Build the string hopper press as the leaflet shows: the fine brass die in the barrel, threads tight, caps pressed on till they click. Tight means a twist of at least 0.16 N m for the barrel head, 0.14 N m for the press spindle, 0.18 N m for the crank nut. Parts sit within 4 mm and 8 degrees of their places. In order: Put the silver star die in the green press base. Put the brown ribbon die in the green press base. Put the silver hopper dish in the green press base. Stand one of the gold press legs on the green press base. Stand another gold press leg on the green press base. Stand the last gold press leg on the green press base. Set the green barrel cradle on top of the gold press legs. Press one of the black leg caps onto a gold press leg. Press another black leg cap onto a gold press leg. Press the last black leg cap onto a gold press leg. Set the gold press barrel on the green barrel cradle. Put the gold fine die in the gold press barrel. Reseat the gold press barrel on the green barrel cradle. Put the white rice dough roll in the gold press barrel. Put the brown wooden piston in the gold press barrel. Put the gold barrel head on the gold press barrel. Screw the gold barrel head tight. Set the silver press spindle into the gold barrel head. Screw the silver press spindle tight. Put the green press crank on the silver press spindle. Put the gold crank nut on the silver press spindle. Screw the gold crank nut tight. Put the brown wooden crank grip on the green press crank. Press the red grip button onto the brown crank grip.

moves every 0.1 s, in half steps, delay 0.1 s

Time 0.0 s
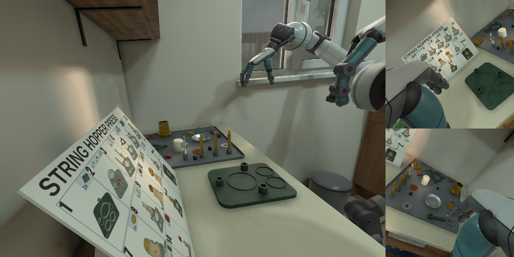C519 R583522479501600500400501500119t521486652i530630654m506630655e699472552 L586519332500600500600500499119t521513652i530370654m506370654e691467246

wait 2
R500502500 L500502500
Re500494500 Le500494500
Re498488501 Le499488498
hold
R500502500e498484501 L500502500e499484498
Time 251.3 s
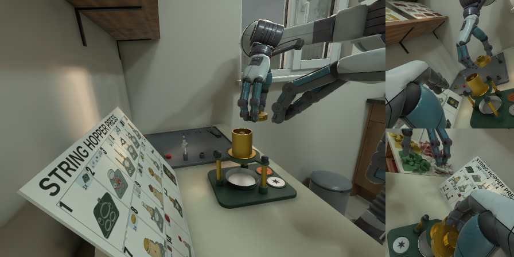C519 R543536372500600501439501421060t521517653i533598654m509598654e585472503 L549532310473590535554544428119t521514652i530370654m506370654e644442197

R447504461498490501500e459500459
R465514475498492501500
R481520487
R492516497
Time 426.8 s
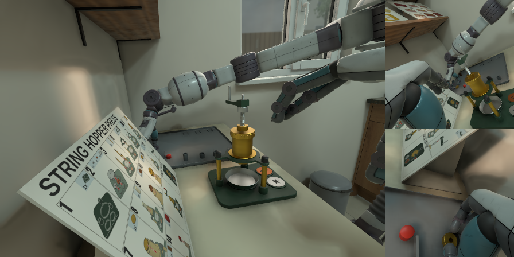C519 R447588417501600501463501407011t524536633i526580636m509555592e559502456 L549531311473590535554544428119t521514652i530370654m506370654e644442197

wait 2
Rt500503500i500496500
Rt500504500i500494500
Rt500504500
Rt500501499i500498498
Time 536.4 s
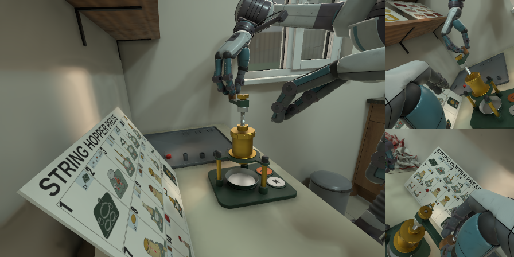C519 R530518384501600501417502444012t522540653i534571654m509574654e593439504 L549531311473590535554544428119t521514652i530370654m506370654e644442197

Rt500499500i500501500m500501500
hold
Rt500500499i500501500m500501500
Rt500500499i500501500m500502500
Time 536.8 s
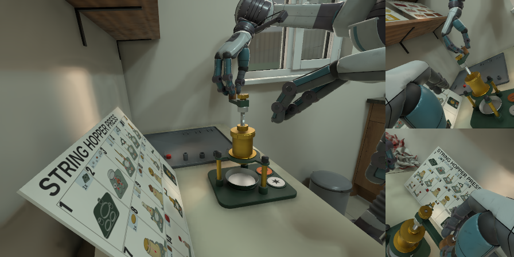C519 R530519384501600501417502444016t522538653i534573654m509575654e593439504 L549531311473590535554544429119t521514652i530370654m506370654e644442197

Rt500497500i500505500m500505500
Rt500492500i500512500m500510500
Rt500492501m500508500
Rt500496500i500507500m500504500
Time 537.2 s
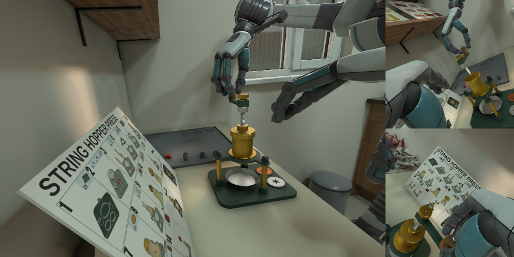C519 R530519384501600501417502444031t522532653i534583654m509584654e593439504 L549531311473590535554544428119t521514652i530370654m506370654e644442197

hold
Rt500501500
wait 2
R500494500
R500480500
R496464501
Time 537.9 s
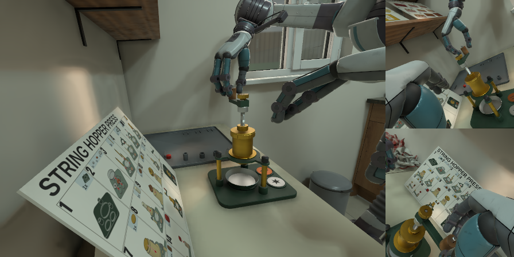C519 R530518384501600501417502444033t522531653i534585654m509584654e593438504 L549531311473590535554544428119t521514652i530370654m506370654e644442197

R491450505500494500500
R476446513500486500500e517482507
R450452528500482500500e512494508
R427472538500480500500e504508507
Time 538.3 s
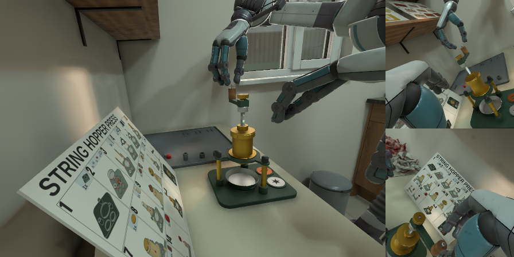C519 R526508386501600501421502439033t522531653i534585654m509584654e596436505 L549531311473590535554544429119t521514652i530370654m506370654e644442197

R418506543499478498500e493524504
R419536541500476500500e484534500
R429564538498476501500e479544497
R438580533498478501500
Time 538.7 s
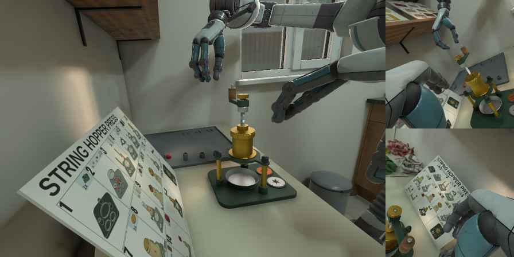C519 R510510394501600501432502427033t522531653i534585654m509584654e593442505 L549531311473590535554544428119t521514652i530370654m506370654e644442197

R440586531498478501500
R441590530501476502500
R441590530501476502500e467560484
R440588531498478501500e466558479
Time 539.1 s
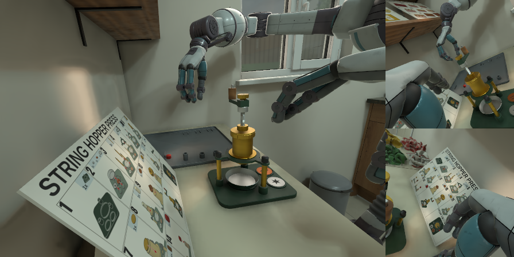C519 R498528401501600501446501416033t522531653i534585654m509584654e586455502 L549531311473590535554544428119t521514652i530370654m506370654e644442197

R440588531498478501500e466562477
R441588530500476503500e465564472
R443588532501476502500e465566467
R443590532501478502500e463568461
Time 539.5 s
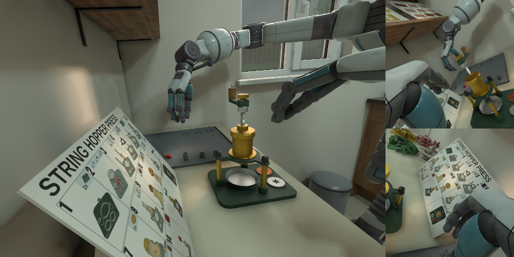C519 R485547407501600500461501408033t522531653i534585654m509584654e579468497 L549531311473590535554544428119t521514652i530370654m506370654e644442197

R441586530501478502500e463566455
R446588529500478500500e462566451
R450578525500480503500e464560449
R456570523501482502500e468552448
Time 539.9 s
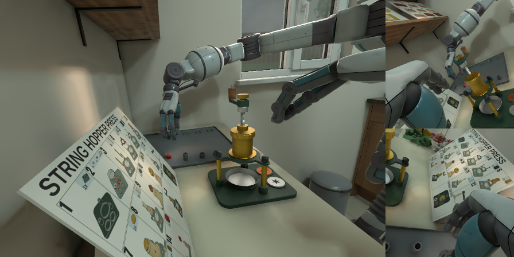C519 R474565413501600500476500403033t522531653i534585654m509584654e571482486 L549531311473590535554544428119t521514652i530370654m506370654e644442197

R463558519501484502500e471544448
R474552512501488502500e476538454
R484542509501492502500e485528468
R493532504
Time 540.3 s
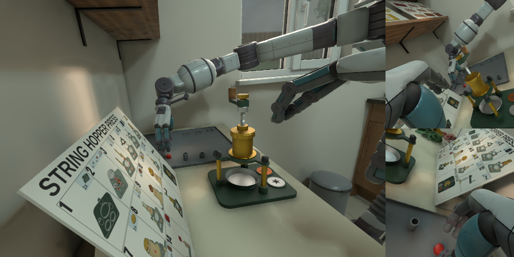C519 R467577417500600499486499401033t522531653i534585654m509584654e566490477 L549531311473590535554544428119t521514652i530370654m506370654e644442197

R498518501501498502500
hold
hold
hold
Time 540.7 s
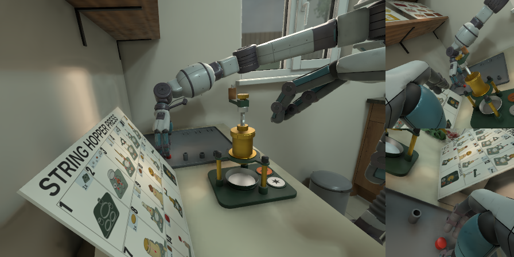C519 R466580417500600500488500401033t522531653i534585654m509584654e566492476 L549531311473590535554544428119t521514652i530370654m506370654e644442197

hold
R503502500502500499500
R507504499
R509504498
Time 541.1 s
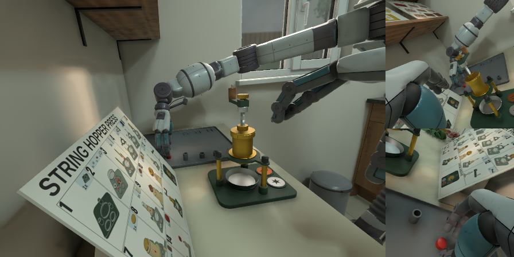C519 R467581417500600501488501401033t522531653i534585654m509584654e566492476 L549531311473590535554544429119t521514652i530370654m506370654e644442197

R507506499
R504508499
R502510499
R500510500
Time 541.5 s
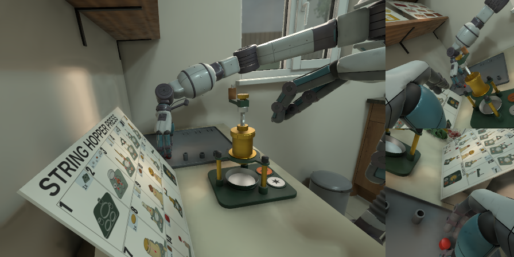C519 R468582417500600501488501401033t522531653i534585654m509584654e567492477 L549531311473590535554544428119t521514652i530370654m506370654e644442197

R500510500
R500512500
R500512500
R500512500
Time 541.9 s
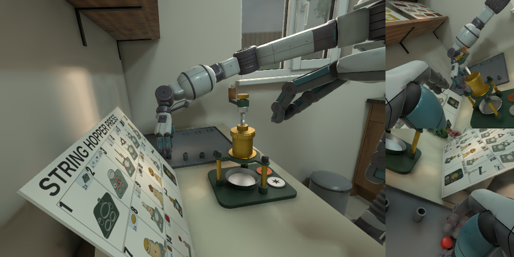C519 R468584417500600501488501401033t522531653i534585654m509584654e567494476 L549531311473590535554544428119t521514652i530370654m506370654e644442197

R500510500
R500510500
R500500500
Rt500504500i499499500m500498500
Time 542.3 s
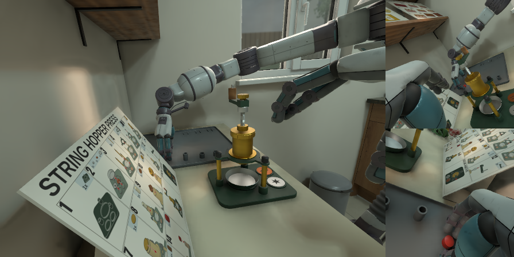C519 R468585417500600501488501401033t522531653i534585654m509584654e567495476 L549531311473590535554544428119t521514652i530370654m506370654e644442197

Rt501509498i499497499m500496499
Rt501511498i499495499m500495499
Rt500509498i500495499
hold
